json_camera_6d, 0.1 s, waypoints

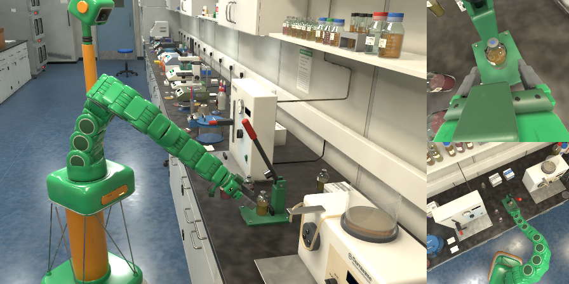R 148 226 1508, 77 60 22, 0 35 -94, 86. Camera 810, 2 -94 -35
{"arm": {"position": [0.148, 0.226, 1.508], "rotation": [0.641, -0.719, -0.268, -0.003, 0.347, -0.938], "gripper": 0.086}}

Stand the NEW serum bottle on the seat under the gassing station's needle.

{"arm": {"position": [0.166, 0.235, 1.511], "rotation": [0.643, -0.717, -0.268, -0.009, 0.343, -0.939], "gripper": 0.086}}
